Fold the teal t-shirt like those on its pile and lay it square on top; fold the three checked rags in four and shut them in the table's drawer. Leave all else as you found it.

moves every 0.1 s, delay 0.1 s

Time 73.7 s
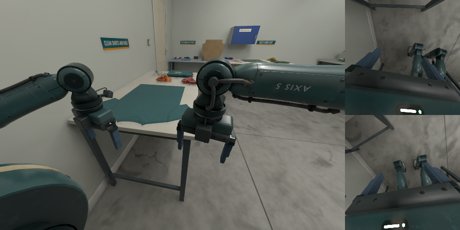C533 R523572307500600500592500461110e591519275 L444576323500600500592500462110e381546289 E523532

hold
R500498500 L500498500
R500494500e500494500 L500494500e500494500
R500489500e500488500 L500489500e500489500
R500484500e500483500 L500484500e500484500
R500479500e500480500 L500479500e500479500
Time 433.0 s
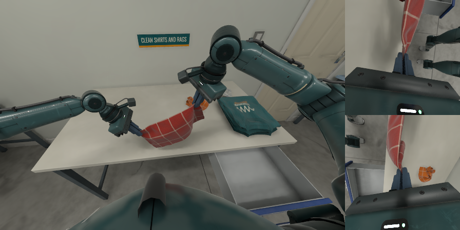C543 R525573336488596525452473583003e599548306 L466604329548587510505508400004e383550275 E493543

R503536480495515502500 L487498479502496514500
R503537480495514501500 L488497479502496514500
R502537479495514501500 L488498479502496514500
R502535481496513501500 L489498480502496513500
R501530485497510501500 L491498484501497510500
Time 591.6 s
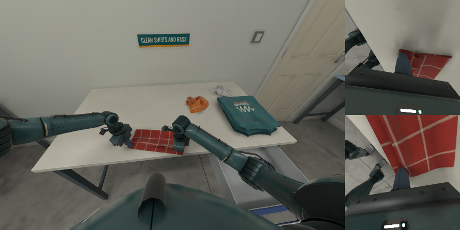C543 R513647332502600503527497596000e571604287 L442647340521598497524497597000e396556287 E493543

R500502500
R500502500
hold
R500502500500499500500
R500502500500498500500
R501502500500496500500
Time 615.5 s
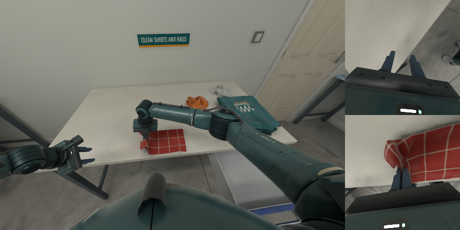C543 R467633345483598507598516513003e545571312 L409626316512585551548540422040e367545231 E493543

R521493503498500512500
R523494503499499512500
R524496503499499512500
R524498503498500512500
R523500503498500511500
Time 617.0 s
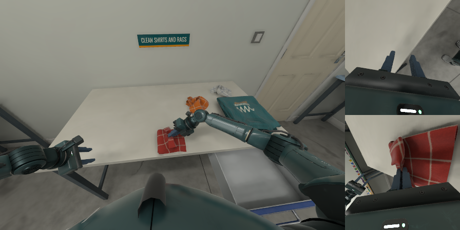C543 R499637349430572500571569512003e590586297 L409626316512585551548540422040e367545231 E493543

R502501500
hold
hold
hold
hold
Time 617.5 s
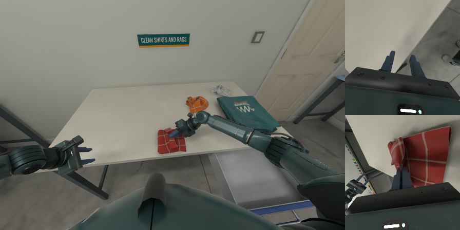C543 R501639349428569500569572511003e591587296 L409626316512585551548540422040e367545231 E493543

R499500500
hold
R499500499
hold
hold
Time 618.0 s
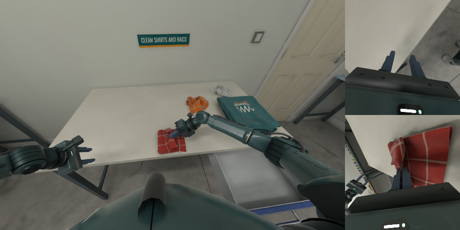C543 R501639349428569500569572511003e591587296 L409626316512585551548540422040e367545231 E493543

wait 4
R501501501
R503503501500500501500
R504505500500500502500
R505506500500500502500
R505506501500500502500
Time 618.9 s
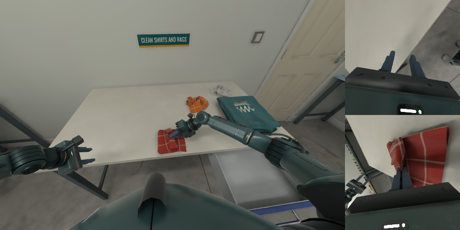C543 R502640349427569500568572511003e591587295 L409626316512585551548540422040e367545231 E493543

R504505501500500502500
R503505500
R502504500500500501500
hold
hold
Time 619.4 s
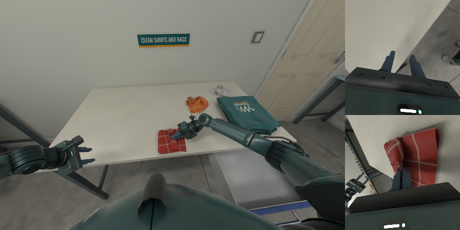C543 R503643349426567499566574511003e591589293 L409626316512585551548540422040e367545231 E493543

R500500500
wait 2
R499499500500500500510
R498497500500500500523
R496495499
R495494499500500500522
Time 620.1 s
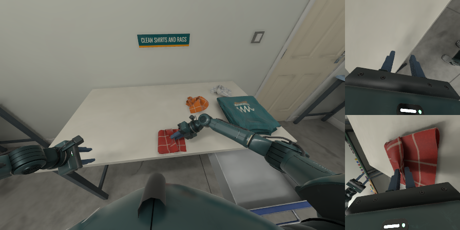C543 R503643349425567500566574511018e591589293 L409626316512585551548540422040e367545231 E493543

R494494499
R495494499500500500509
R501495500
R508496501
R515496502
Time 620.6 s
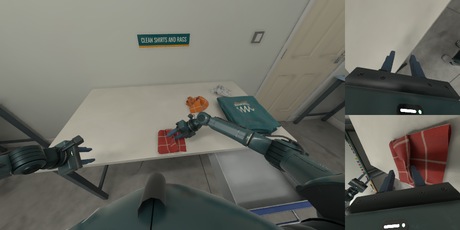C543 R501640349425567500566574511044e591588294 L409626316512585551548540422040e367545231 E493543

R519495502500499500496
R520490502
R519486502500500499494
R515482502500500495500
R510482501501500490500e509480509
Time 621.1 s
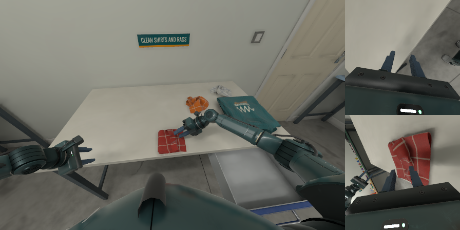C543 R511635350426567499567574512034e597585292 L409626316512585551548540422040e367545231 E493543

R505488501501500492500
hold
R500500499
hold
R499500500500500499497
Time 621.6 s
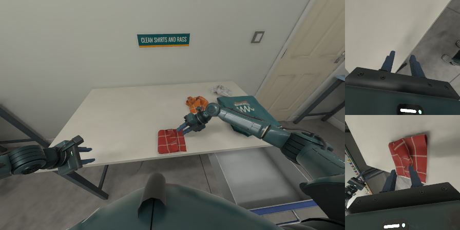C543 R513630350432574500573567512034e600580295 L409626316512585551548540422040e367545231 E493543

R496501501500500497500
R491501501500500494496
R487503502500500490500
R484503503500500486496
R482505503499500484500
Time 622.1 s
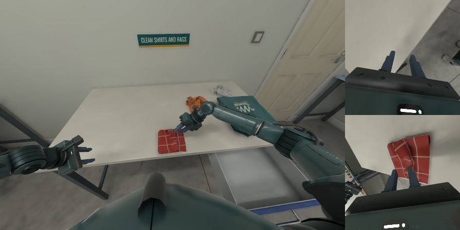C543 R509631351441581500580558512024e596579298 L409626316512585551548540422040e367545231 E493543

R480505503500500483496
R480506503500500483500
R480507503500500483497
R479508502500500483500
R478509502500500482497
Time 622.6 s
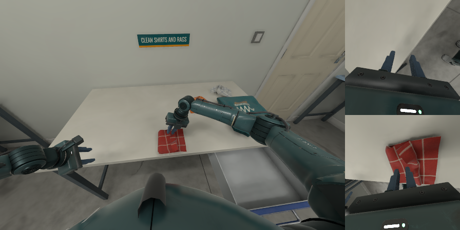C543 R499634353469595499594531512017e579574309 L409626316512585551548540422040e367545231 E493543

R480511502500500482500
R482514501501500483500
R487516501501500486500
R491517501501500489500
R495516501501500492500
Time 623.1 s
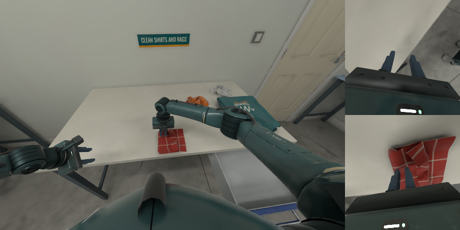C543 R490640353496600499599504512014e554572313 L409626316512585551548540422040e367545231 E493543

R497513500501500494500
R500508500
hold
hold
hold
